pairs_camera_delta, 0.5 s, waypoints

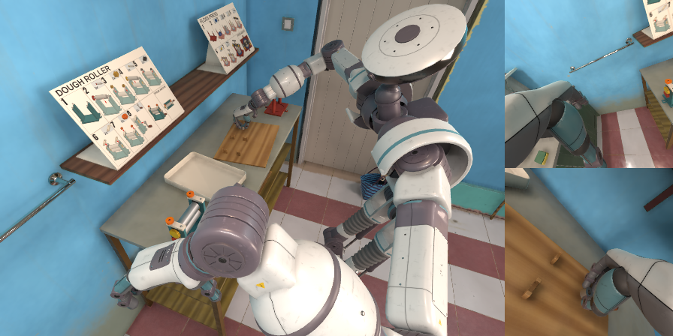R -58 -262 1721, 7 57 82, -95 -22 23, 14, tips 22 40 153, 33 76 154, 9 74 155. L -140 225 500, 0 75 67, 100 1 -1, 119, tips 21 14 152, 30 -130 154, 6 -130 154. Base. Camera 1796, 0 -75 -67

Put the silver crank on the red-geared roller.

R: position x=-16 y=+29 z=-83 rotation rx=-10.9 ry=-2.9 rz=+3.2 grip=-14 thumb thumb_x=+1 thumb_y=+16 thumb_z=-5 index index_x=-1 index_y=-7 index_z=-2 middle middle_x=+0 middle_y=-9 middle_z=-4 | L: position x=+0 y=+0 z=-1 rotation rx=+0.1 ry=+0.0 rz=+0.0 | base forward=+0 left=+0 turn_left=+0.0
